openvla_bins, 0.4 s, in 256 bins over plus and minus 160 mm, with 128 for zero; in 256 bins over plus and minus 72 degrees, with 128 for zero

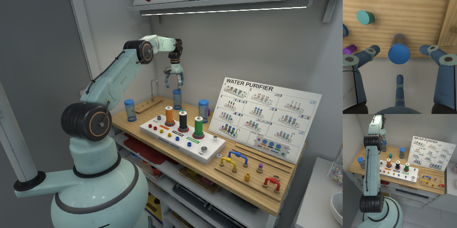R 32 -181 1224, 6 88 48, -32 -44 84, 91, tips 0 -54 147, 46 27 147, -46 27 147. Base. Camera 591, -5 -88 -48

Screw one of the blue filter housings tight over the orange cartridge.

129 133 131 128 128 128 146 128 132 128 125 126 128 132 125 128 128 128 128
